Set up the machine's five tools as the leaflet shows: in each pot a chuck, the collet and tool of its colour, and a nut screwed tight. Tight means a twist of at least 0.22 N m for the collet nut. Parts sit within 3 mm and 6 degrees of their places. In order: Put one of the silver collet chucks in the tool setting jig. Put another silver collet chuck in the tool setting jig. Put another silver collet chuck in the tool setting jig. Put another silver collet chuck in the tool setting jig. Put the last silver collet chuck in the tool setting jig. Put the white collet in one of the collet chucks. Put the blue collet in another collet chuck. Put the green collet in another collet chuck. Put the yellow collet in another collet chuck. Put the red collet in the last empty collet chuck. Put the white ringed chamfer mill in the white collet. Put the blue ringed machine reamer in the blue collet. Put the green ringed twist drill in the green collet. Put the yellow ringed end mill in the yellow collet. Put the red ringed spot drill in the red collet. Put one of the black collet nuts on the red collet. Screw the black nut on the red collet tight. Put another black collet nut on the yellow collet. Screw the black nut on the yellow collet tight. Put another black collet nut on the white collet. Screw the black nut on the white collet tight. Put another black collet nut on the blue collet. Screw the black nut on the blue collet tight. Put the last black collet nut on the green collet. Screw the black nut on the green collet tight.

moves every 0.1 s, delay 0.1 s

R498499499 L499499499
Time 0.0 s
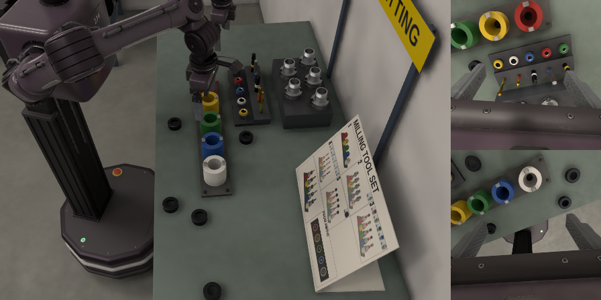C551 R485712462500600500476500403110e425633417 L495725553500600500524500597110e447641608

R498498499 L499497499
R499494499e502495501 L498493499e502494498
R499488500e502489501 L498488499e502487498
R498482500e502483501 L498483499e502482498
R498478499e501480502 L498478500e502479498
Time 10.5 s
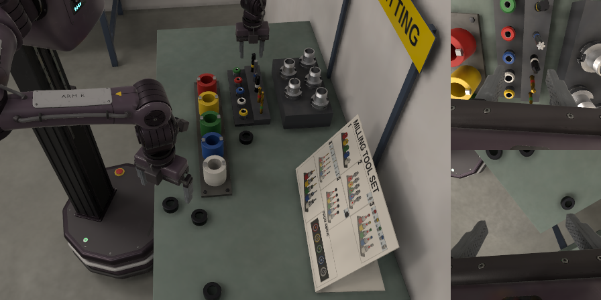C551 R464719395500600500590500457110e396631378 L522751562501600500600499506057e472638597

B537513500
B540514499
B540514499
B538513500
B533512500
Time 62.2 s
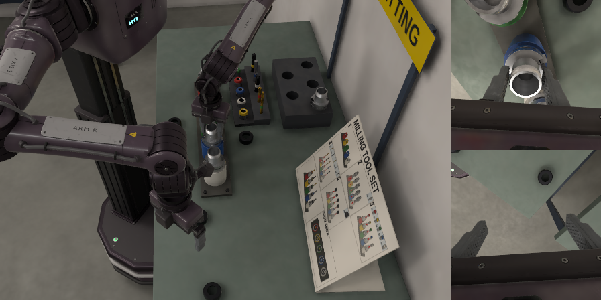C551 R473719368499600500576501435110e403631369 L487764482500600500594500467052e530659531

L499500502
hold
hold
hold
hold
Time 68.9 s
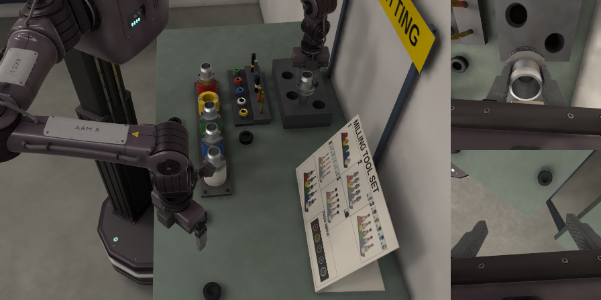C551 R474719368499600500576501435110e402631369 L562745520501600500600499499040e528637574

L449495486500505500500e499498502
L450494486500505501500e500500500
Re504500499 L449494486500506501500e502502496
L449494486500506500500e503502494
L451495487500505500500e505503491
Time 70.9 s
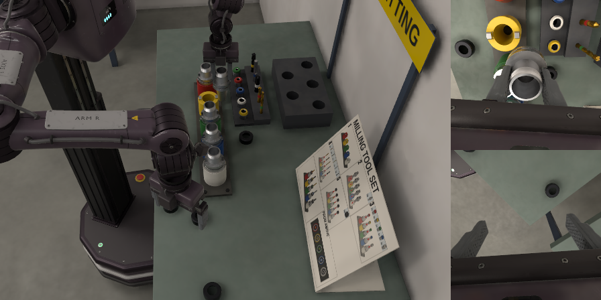C551 R471718382500600500588500452110e403631367 L487743529501600500600499502040e486639593

B479488527
hold
hold
hold
hold
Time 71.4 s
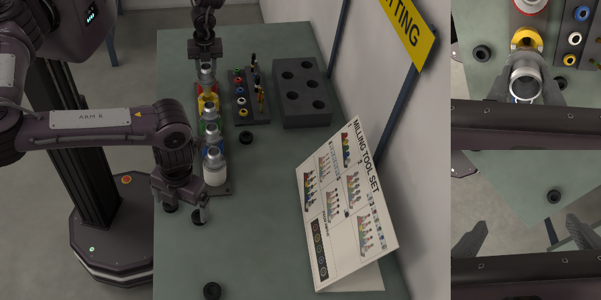C551 R474720383499600500590501456110e405631367 L483745530500600500600500507040e476639595

hold
hold
hold
hold
hold
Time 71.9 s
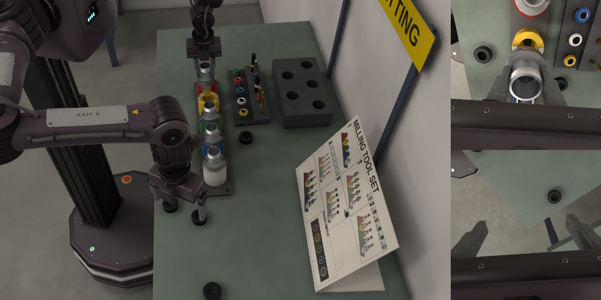C551 R472719383500600500590500456110e404631367 L481744531500600500600500507040e475639595

hold
L500499503
L500501504500499500500
L499502503
L499501501
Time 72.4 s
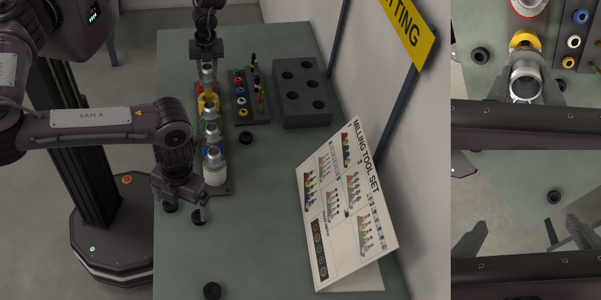C551 R473719384499600500590501456110e404631367 L483746532500600500600500508040e475640596

L500502500
L500505500
L499512500
L498518500
L498521501
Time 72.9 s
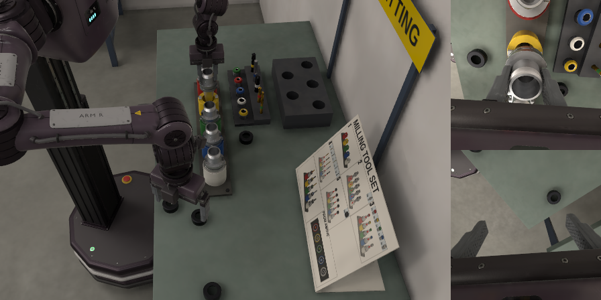C551 R473719383499600500590501456110e404631367 L483754532500600500600500508040e476643594

L499520501
L499515500
L499508500
L499504500e503502494
L499502501e502502495
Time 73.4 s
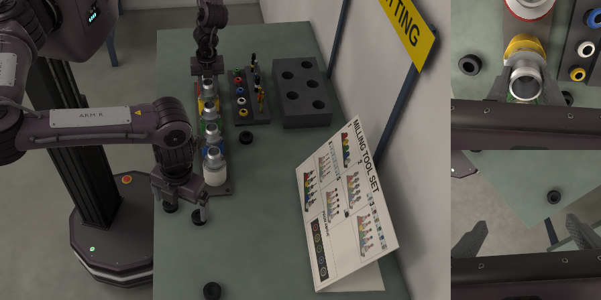C551 R473719383499600500590501456110e404631367 L483763532500600500600500508040e477648591

L499502500e502502495
L499505500e502503496
Le501502497
hold
hold
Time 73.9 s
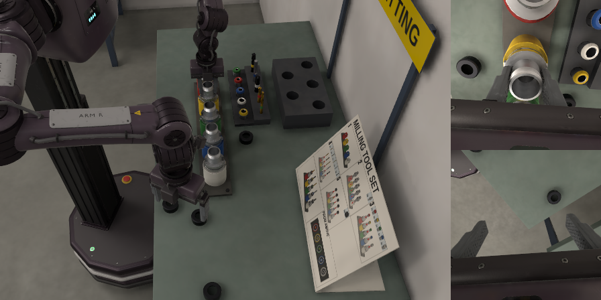C551 R473719383499600500590501456110e404631367 L482766532500600501600500508040e478649590

hold
L499496500500500500500
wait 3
L499500500500500500517
hold
L500500500499500499500
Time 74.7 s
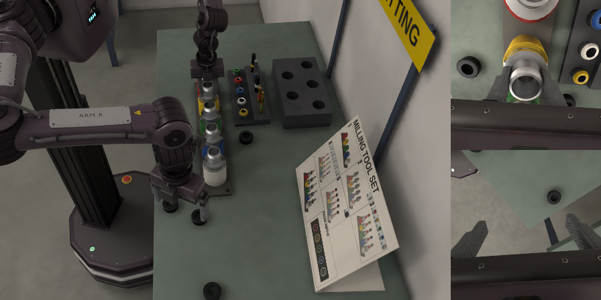C551 R473719384499600500590501456110e404631367 L482766532500600501600500508040e478649590

hold
L500500501500500500500
hold
hold
hold
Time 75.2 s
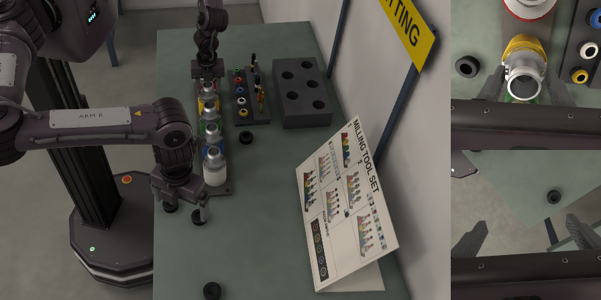C551 R473719383499600500590501456110e404631367 L483766532500600500600500508057e478649590

hold
hold
L499500501
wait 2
L499488501
L499476501
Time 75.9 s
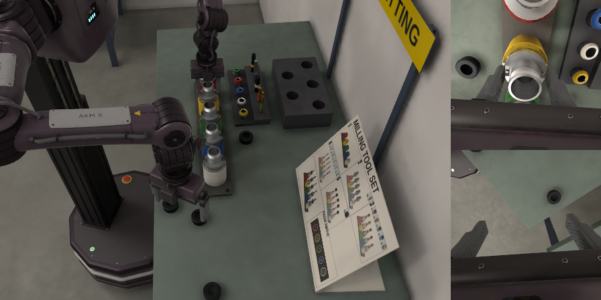C551 R473719383499600500590501456110e404631367 L482765532500600500600500508057e477648591

L499470501
L500470501
L505481502
L510493503
L514500505
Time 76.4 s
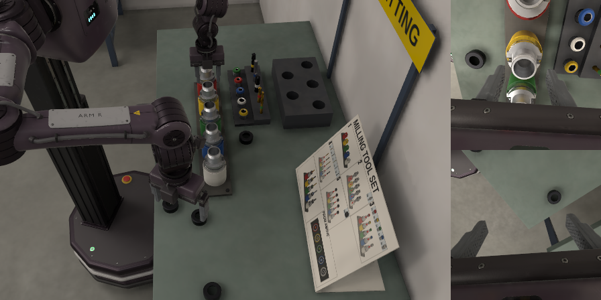C551 R472719383499600500590501456110e404631367 L484753532500600500600500508057e476643595

L519503506500500500490e504497495
L527505507
L537505509
L541506510
L541506511
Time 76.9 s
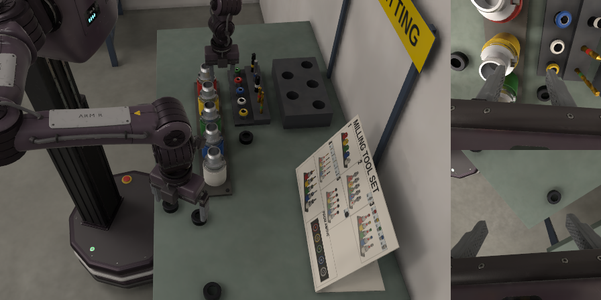C551 R473719383499600500590501456110e404631367 L500755536500600500600500508047e478642592

L532505509
L522503506
L511501503
hold
hold
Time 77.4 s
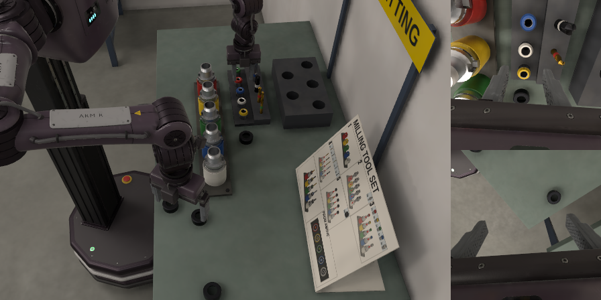C551 R473719383499600500590501456110e404631367 L513757539500600500600500508047e479643589

hold
L499509501
L499521501e505509489
L499533501e506515485
L499540501e505521483
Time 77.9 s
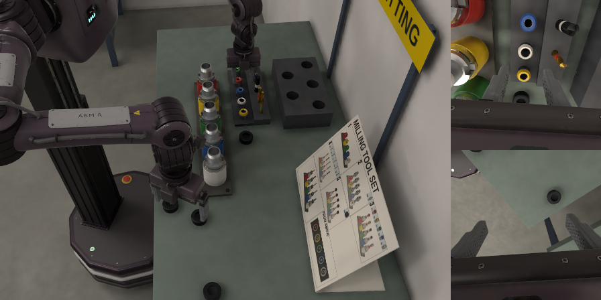C551 R473719383499600500590501456110e404631367 L513762539500600500600500508047e480645587

L498543502e504525481
L498539501e503525480
L498530501e501520484
L499520501e500513489
L499510501
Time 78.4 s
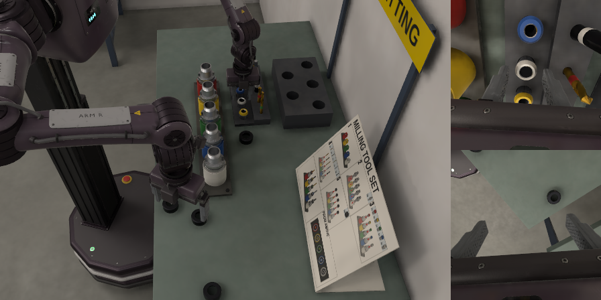C551 R473719383499600500590501456110e404631367 L513784540500600500600500508047e482658578

hold
hold
L499499501500500500475
hold
hold
hold
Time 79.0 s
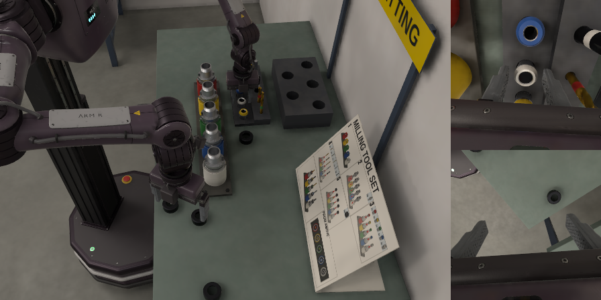C551 R473719383499600500590501456110e404631367 L513786540500600500600500508034e482659577

hold
hold
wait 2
L499486500
L499472498
L498463489500501499500
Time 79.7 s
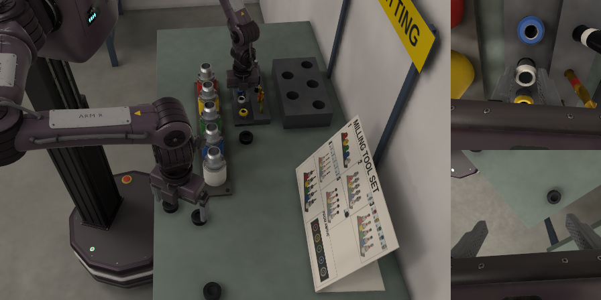C551 R473719383499600500590501456110e404631367 L513780539500600500600500508032e482655580

L495461478500503500500
L494467466500505500500e510486487
L493476457500506500500
L492479453500506501500
L492480453500506501500
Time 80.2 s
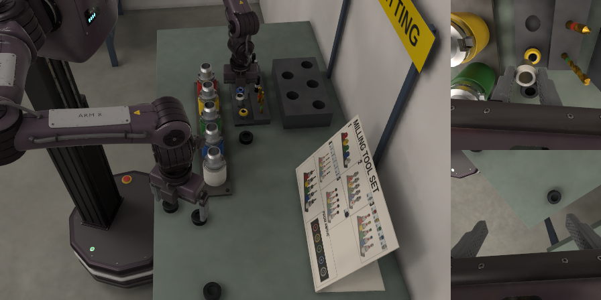C551 R473719383499600500590501456110e404631367 L510764520500600500600500499032e486649574

L492480454500507500500
L492479454500506500500e510494464
L492479454500506500500
L492480454500507500500
L491481454500506500500
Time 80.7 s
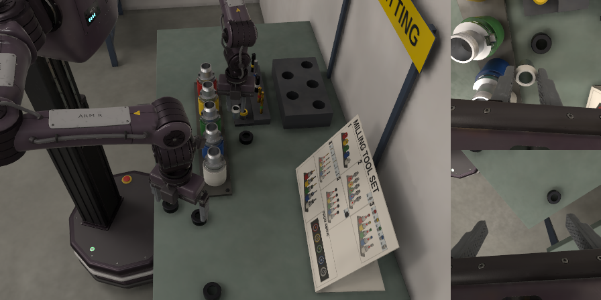C551 R473719383499600500590501456110e404631367 L506754496500600500599500488032e490646560

L489482455500506500500
L485484455499507500500
L481488455499507499500e497497459
L476493457500506499500e494498457
L473496461500506500500
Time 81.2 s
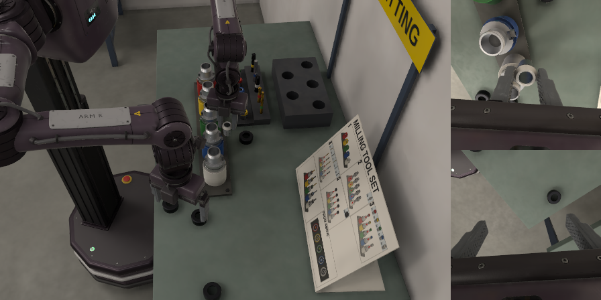C551 R473719383499600500590501456110e404631367 L498746470501600500597500475032e490645539

L476498470499505500500
L483500481499503500500
L491500492
L497499499500501500500
hold
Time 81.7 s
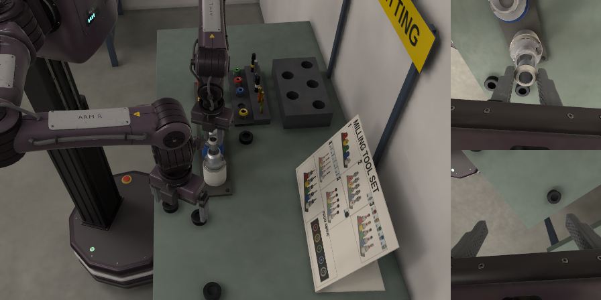C551 R473719383499600500590501456110e404631367 L489746458500600500595500469032e487646526

L499499502500500500500
L499500501
L499505500
L499509500
L499509501
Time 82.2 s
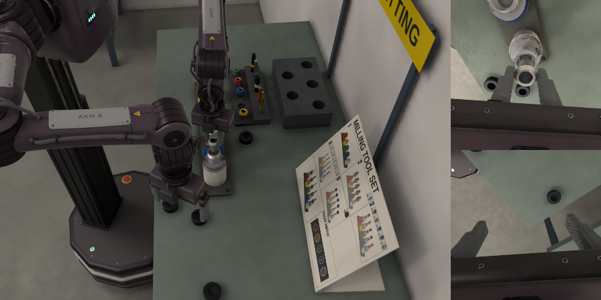C551 R473719383499600500590501456110e404631367 L489748457500600500595500469032e487647525

L499507502
L499507502
L499507501
L499508501
L499509501
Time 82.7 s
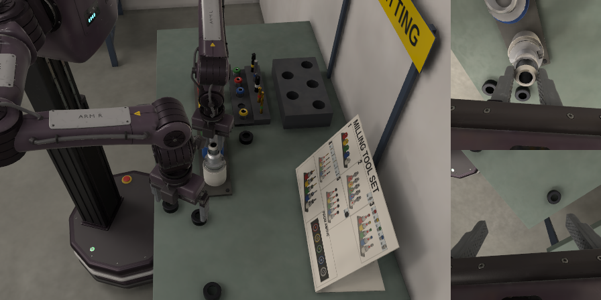C551 R473719383499600500590501456110e404631367 L489753457500600500595500469032e485650523

L500509501
L499509502
L499505502
hold
hold
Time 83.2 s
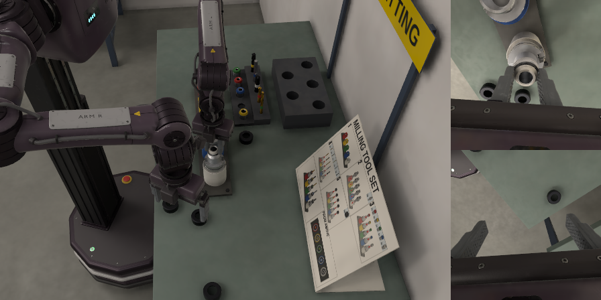C551 R473719383499600500590501456110e404631367 L489757457500600500595500469032e485652523

hold
L499500501500500500515
hold
hold
hold
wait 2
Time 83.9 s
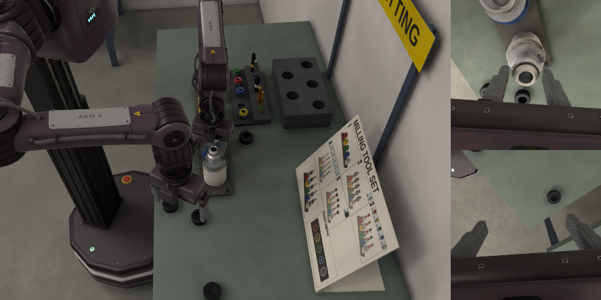C551 R473719383499600500590501456110e404631367 L489757457500600500595500469047e484653523

L499499502
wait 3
L500486503
L501475508500498500500
L505481525500491500500e510489523
L508494543500484500500e511495538
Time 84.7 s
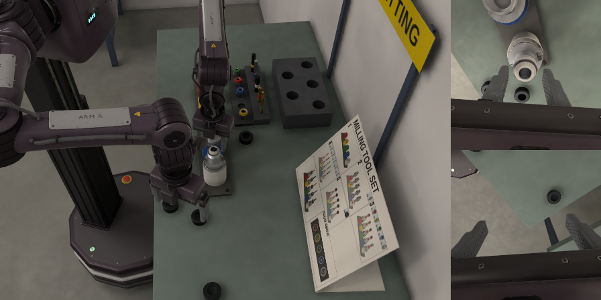C551 R473719383499600500590501456110e404631367 L490751460500600500596500472047e488649529

L510501552500480500500e509500546
L510503553500480500500e505503546
L510504553500480500500e502501545
L510504552500480500500
L510503551500480500500
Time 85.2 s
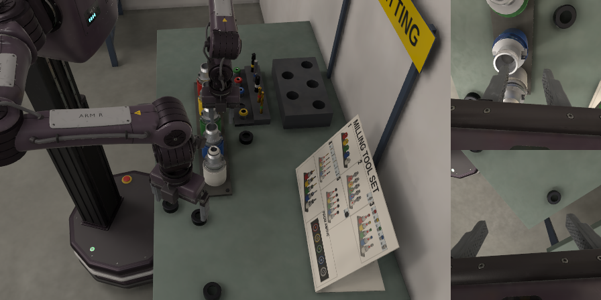C551 R473719384499600500590501456110e404631367 L496752488501600500600499509047e490648556

L510503552500480501500
L511504553500480500500
L511504552500480500500
L510503552500480500500e486495537
L510503552500481500500e485494534
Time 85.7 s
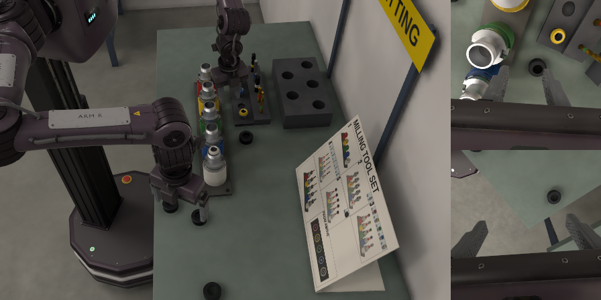C551 R473719383499600500590501456110e404631367 L502754516500600500589500546047e483648580

L511503552500481500500e483496532
L510504552500480500500e482498529
L510504551500480500500e482497526
L510503549500481500500
L508502540500485500500
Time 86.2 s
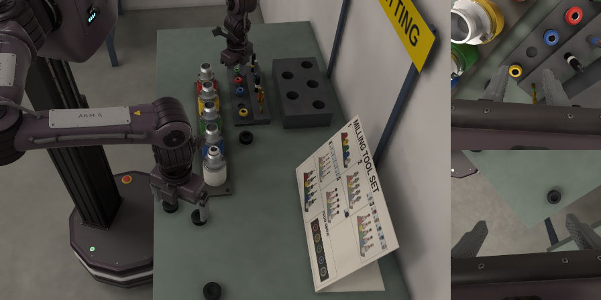C551 R473719383499600500590501456110e404631367 L509756544500600500565500576047e473645597

L505502528500490500500
L502501514500495500500
hold
hold
hold
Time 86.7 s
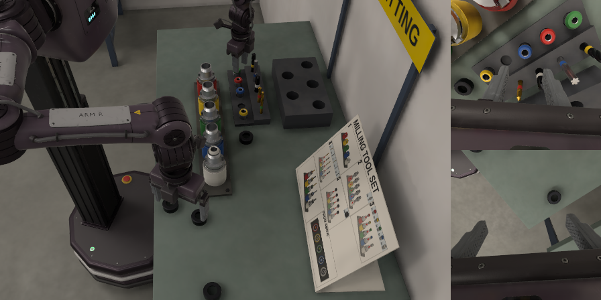C551 R473719384499600500590501456110e404631367 L511757554500600500555500584047e470645600

hold
L499499500
L500499499
hold
L499499500
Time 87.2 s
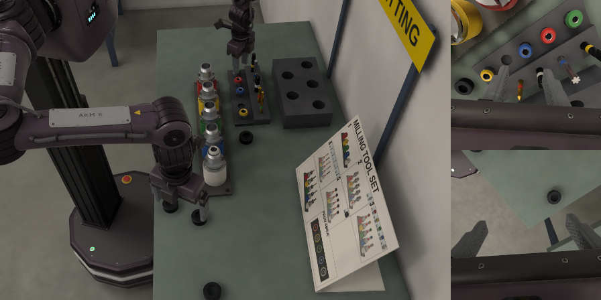C551 R473719383499600500590501456110e404631367 L511757554500600500555500584047e470645600

hold
hold
L499509500
L499521500
L499533500
L500541500e511519481
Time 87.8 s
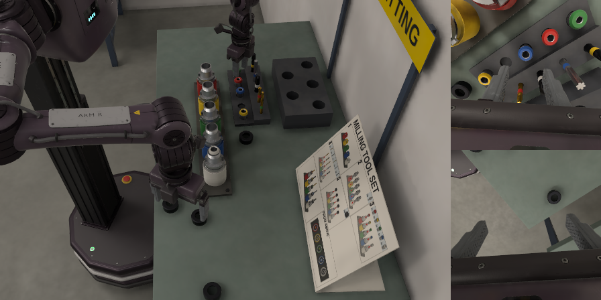C551 R473719383499600500590501456110e404631367 L511763554500600500555500584047e471647599

L499543500e511521479
L500540500500499499500e508522480
L499531500
L499520500500500499500
L499509501
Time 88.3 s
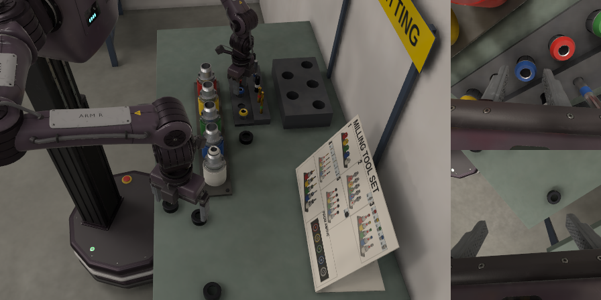C551 R473719383499600500590501456110e404631367 L512785553500600500554500584047e475659589

L499502501
hold
L499499500500500500474
hold
L499499500
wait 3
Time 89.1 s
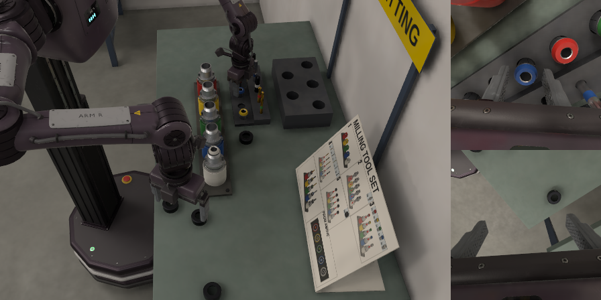C551 R473719383499600500590501456110e404631367 L512785554500600500554500584033e475660588

hold
hold
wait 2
L499487500
L498474496500501500500
L496468481500505500500
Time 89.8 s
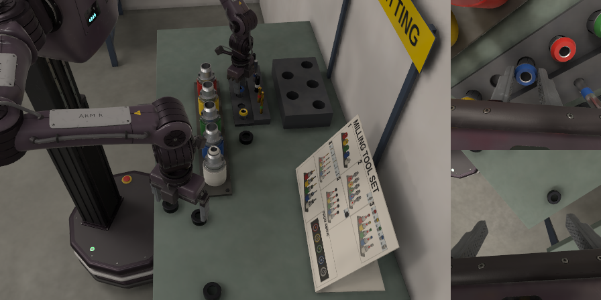C551 R473719383499600500590501456110e404631367 L511780553500600500555500584031e475657591

L492469466500509500500
L492470458500511500500e512490487
L492472456500511500500e515491481
L491473455500511500500
L490473456500511500500
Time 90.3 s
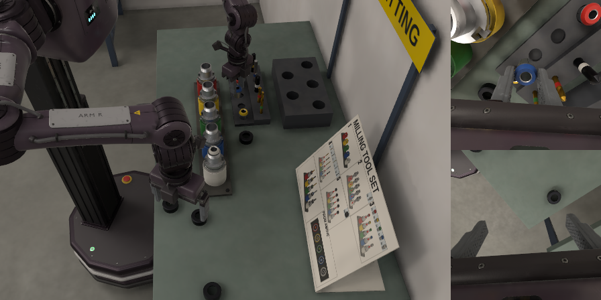C551 R473719383499600500590501456110e404631367 L507764531501600500570499571031e480651585

L491473457500511500500
L491473457500511500500
L490474457500512500500e515492468
L488475457500512500500
L484479456500511500500
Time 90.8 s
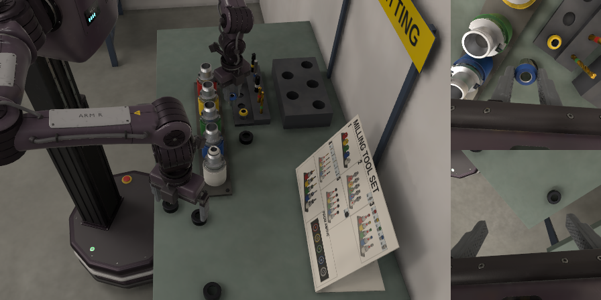C551 R473719383499600500590501456110e404631367 L502750507501600500584499554031e487648571

L479484456500512500500
L475490458500512500500
L473495461500511500500e505501462
L476498470500508501500
L483499480499506501500
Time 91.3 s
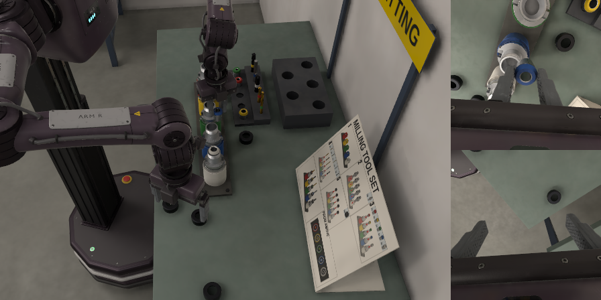C551 R473719383499600500590501456110e404631367 L490746485501600501593499537031e490648555

L491500491499503500500
hold
hold
hold
hold
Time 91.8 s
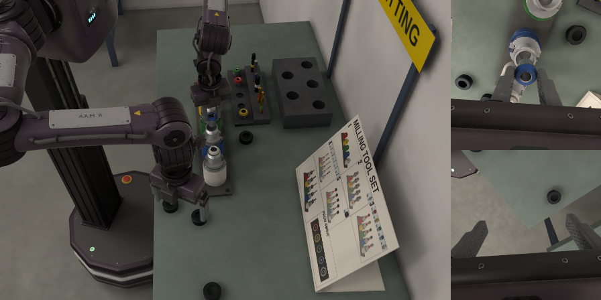C551 R473719383499600500590501456110e404631367 L487746482500600500594500534031e490649550

hold
hold
L499499502
hold
hold
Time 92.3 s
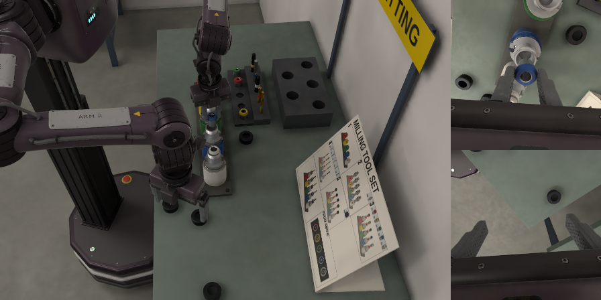C551 R473719383499600500590501456110e404631367 L487746482500600500594500534031e490649550

hold
hold
L498503502
L497507503
L498507503
L499506502
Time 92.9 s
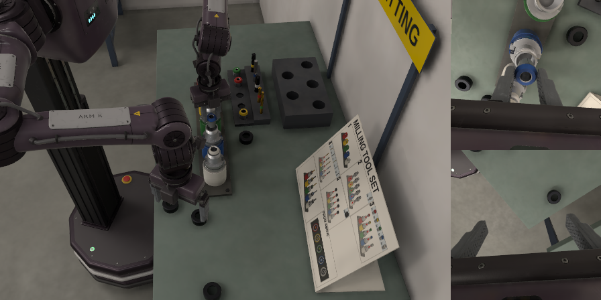C551 R473719383499600500590501456110e404631367 L487748482500600500594500533031e490650550

L499505501
L499505501
L499506501
L499506501
L500507501
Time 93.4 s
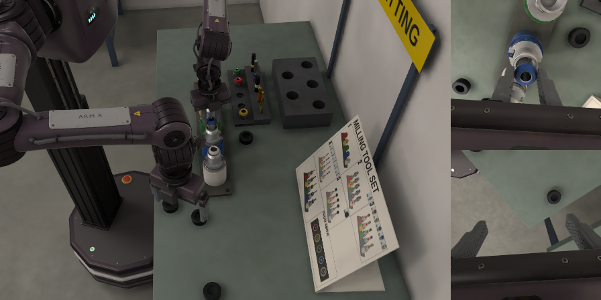C551 R473719383499600500590501456110e404631367 L487751482500600500594500534031e490652549

L499509501
L499509501
L499508502
L499504502
hold
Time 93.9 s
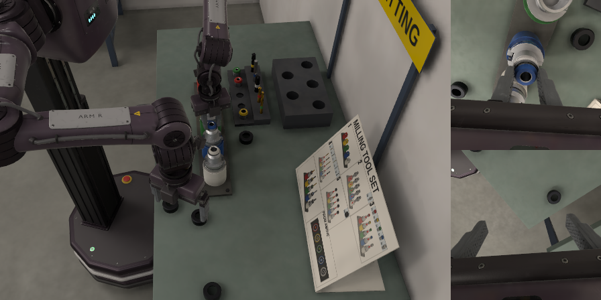C551 R473719383499600500590501456110e404631367 L487757482500600500594500534031e489655548

hold
L499499501500500500516
hold
hold
hold
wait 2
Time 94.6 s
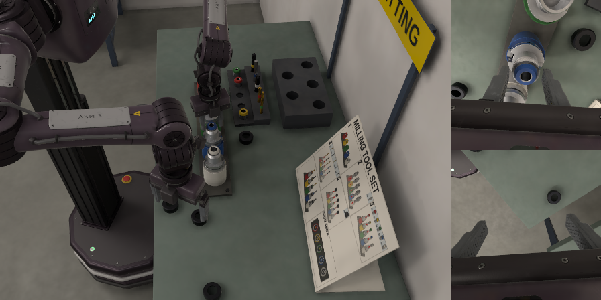C551 R473719383499600500590501456110e404631367 L487757482500600500594500533047e489655548

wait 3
L500486504
L501475509500501500500
L505482527500502500500e502486524
L508496546500503500500e499488539
L510502554500504500500e495490545
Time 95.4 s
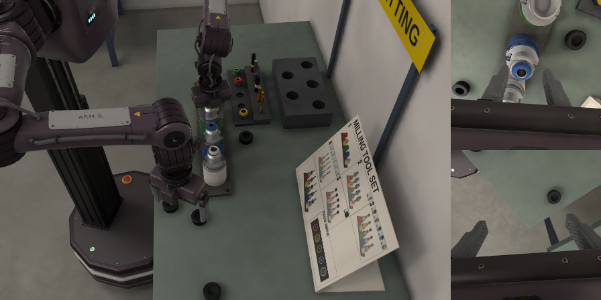C551 R473719383499600500590501456110e404631367 L488750487500600501595500532047e490650555

L510503555500504500500e491492545
L511503554500504500500e488492544
L510504553500504500500e485493542
L510504553500504500500e483491539
L510503553500504500500
